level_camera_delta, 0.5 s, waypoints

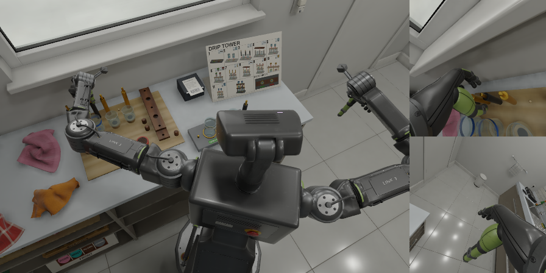R 602 806 628, -1 100 0, 93 1 37, 96, tips 15 -12 123, 21 106 124, 4 106 125, -13 107 122, -28 104 102. L -522 975 803, -1 100 0, 78 1 -63, 51, tips 15 -14 124, 24 -79 125, 6 -80 125, -10 -40 66, -21 -39 59. Base. Camera 1941, 2 85 52, 100 -3 0

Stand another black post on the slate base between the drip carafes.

R500500500 L500543502500500500485t500493500i500509500m500509500r500500499l499500500 B500500500
